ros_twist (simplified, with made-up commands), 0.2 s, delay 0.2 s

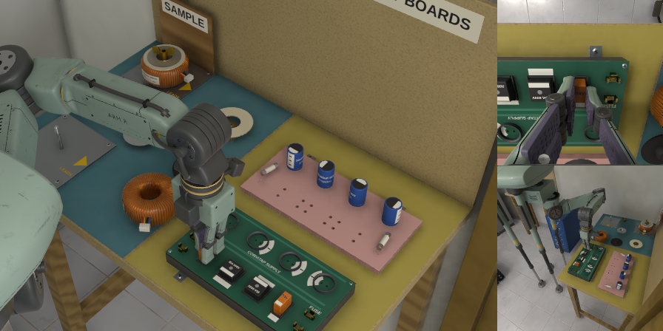R 507 -146 61, 1 0 -100, 21 98 0, 12. Base. Camera -123 -556 1008, 62 33 -71, 47 -88 0

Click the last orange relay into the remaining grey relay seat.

twist: {linear: {x: 0.003, y: 0.003, z: -0.025}, angular: {x: 0.00, y: 0.00, z: 0.00}}
gripper: {position: 0.000}
cmd_vel: {linear: {x: 0.000, y: 0.000}, angular: {z: 0.00}}
